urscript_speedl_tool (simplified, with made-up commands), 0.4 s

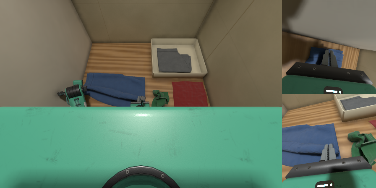R -7 665 265, -1 58 81, 100 1 1, 4. L -432 684 363, -34 75 56, 0 -60 80, 4. Base. Head 0 66. Camera 748, 0 91 41, 100 0 0

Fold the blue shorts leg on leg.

right: speedl(in_tool([0.174, -0.002, 0.020, 0.00, 0.00, 0.00]), a=5)
right: rq_move(254)
left: speedl(in_tool([0.000, 0.100, -0.003, 0.10, 0.02, 0.05]), a=5)
left: rq_move(242)
set_base([0.000, 0.000, 0.000])
set_head([0.00, 0.00])
